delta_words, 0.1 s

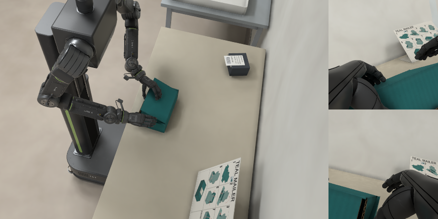R 1 1461 876, 62 71 33, 78 -49 -40, 74, tips 13 -4 103, 17 82 105, 3 83 105, -10 83 102, -23 83 88. L 13 1459 1002, 18 79 -58, -86 41 29, 62, tips 13 -1 105, 17 -73 106, 3 -77 105, -10 -82 102, -23 -76 91. Base. Camera 2373, 5 84 54, 100 -6 0

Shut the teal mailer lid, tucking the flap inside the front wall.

R down 5 away 1 tipright 1 open 7t496490497i500500500m500500500r500501500l500500500 L left 1 down 1 tipleft 1 close 15t500495501i500500500m500505500r500500500l500503501 B500500500
